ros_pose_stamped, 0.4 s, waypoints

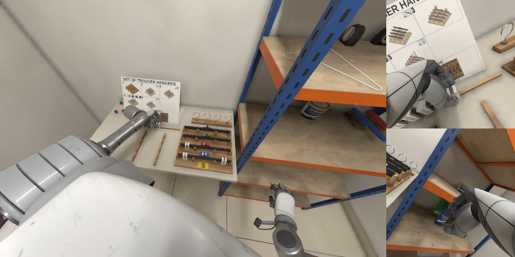R 447 -186 922, 49 5 -87, 87 7 49, 26, tips 15 30 134, 25 71 135, 6 72 136, -11 72 131. L 493 583 895, 9 -20 -98, -91 -42 0, 31, tips 15 -27 134, 25 -74 135, 7 -75 135, -11 -44 72. Base. Head 33 51. Camera 118 43 1593, 53 34 -78, 55 -84 0
right_pose: {position: {x: 0.4471, y: -0.1860, z: 0.9222}, orientation: {x: 0.655, y: 0.712, z: 0.189, w: 0.171}}
right_gripper: {position: 0.0256}
right_thumb: {thumb_x: 0.0151, thumb_y: 0.0296, thumb_z: 0.1341}
right_index: {index_x: 0.0251, index_y: 0.0712, index_z: 0.1353}
right_middle: {middle_x: 0.0065, middle_y: 0.0716, middle_z: 0.1355}
right_ring: {ring_x: -0.0111, ring_y: 0.0721, ring_z: 0.1312}
left_pose: {position: {x: 0.4933, y: 0.5827, z: 0.8952}, orientation: {x: 0.837, y: -0.536, z: 0.094, w: 0.060}}
left_gripper: {position: 0.0314}
left_thumb: {thumb_x: 0.0147, thumb_y: -0.0268, thumb_z: 0.1341}
left_index: {index_x: 0.0254, index_y: -0.0742, index_z: 0.1352}
left_middle: {middle_x: 0.0070, middle_y: -0.0746, middle_z: 0.1354}
left_ring: {ring_x: -0.0109, ring_y: -0.0437, ring_z: 0.0716}
base: {forward: 0.0000, left: 0.0000, turn_left: 0.000}
head: {pan: 0.577, tilt: 0.888}

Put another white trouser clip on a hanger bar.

right_pose: {position: {x: 0.4471, y: -0.1860, z: 0.9221}, orientation: {x: 0.655, y: 0.711, z: 0.190, w: 0.171}}
right_gripper: {position: 0.0257}
right_thumb: {thumb_x: 0.0153, thumb_y: 0.0301, thumb_z: 0.1342}
left_pose: {position: {x: 0.4930, y: 0.5835, z: 0.8947}, orientation: {x: 0.835, y: -0.540, z: 0.095, w: 0.056}}
left_gripper: {position: 0.0219}
left_thumb: {thumb_x: 0.0157, thumb_y: -0.0318, thumb_z: 0.1341}
left_index: {index_x: 0.0254, index_y: -0.0702, index_z: 0.1352}
left_middle: {middle_x: 0.0071, middle_y: -0.0696, middle_z: 0.1354}
left_ring: {ring_x: -0.0109, ring_y: -0.0437, ring_z: 0.0708}
